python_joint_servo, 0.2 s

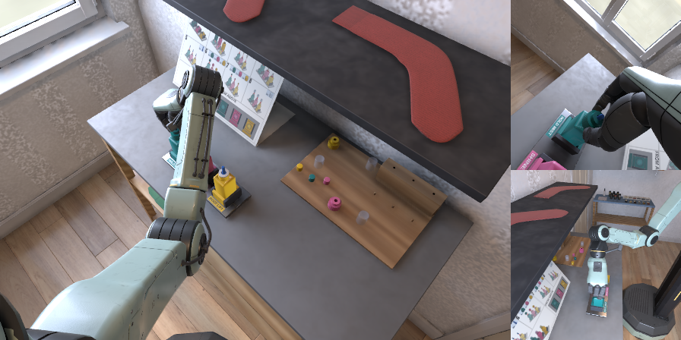R joints -50 33 79 30 -90 -51, 396 559 133, 0 0 -100, -31 95 0, 15, tips 20 33 149, 21 81 150, 8 53 88, -13 48 78. Torso joints 694. Base. Camera 237 -91 888, 30 46 -83, 83 -56 -1
arm.servo_j([-0.877, 0.575, 1.384, 0.532, -1.577, -0.898])
arm.gripper.move(0.015)
arm.move_thumb(0.020, 0.033, 0.149)
arm.move_index(0.021, 0.081, 0.150)
arm.move_middle(0.008, 0.053, 0.088)
arm.move_ring(-0.013, 0.048, 0.078)
torso.move(0.694)
base.move(0.000, 0.000, 0.000)

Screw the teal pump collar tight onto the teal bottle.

arm.servo_j([-0.887, 0.548, 1.434, 0.491, -1.549, -0.803])
arm.gripper.move(0.000)
arm.move_thumb(0.021, 0.048, 0.145)
arm.move_index(0.022, 0.067, 0.147)
arm.move_middle(0.008, 0.052, 0.084)
arm.move_ring(-0.013, 0.048, 0.074)
